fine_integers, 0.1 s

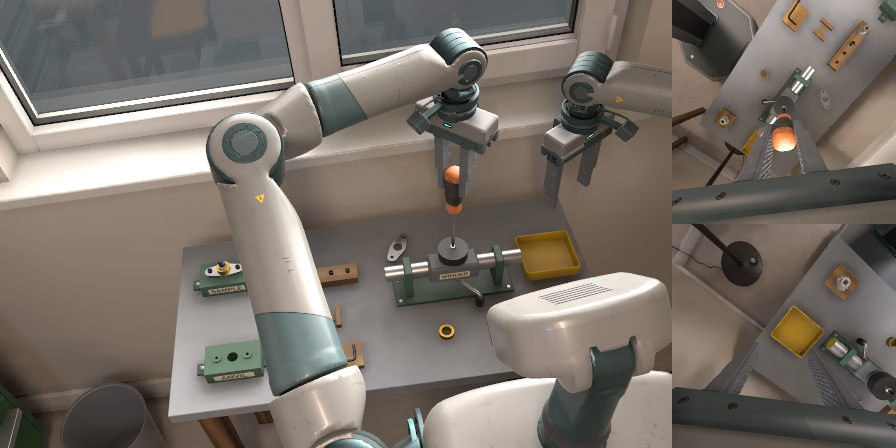R 641 -217 182, 0 0 -100, -50 87 0, 80. L 585 13 299, 0 0 -100, 70 72 0, 31. Base. Camera -235 191 1151, 67 3 -74, -8 -99 -11
64137,-21698,18193,8070,-30349,67,7954,58503,1289,29895,11819,29085,-63,3102,0,0,0

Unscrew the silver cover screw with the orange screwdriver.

64145,-21677,18194,8069,-30345,82,7953,58608,1426,29709,2928,31294,1,2161,12,-2,-1
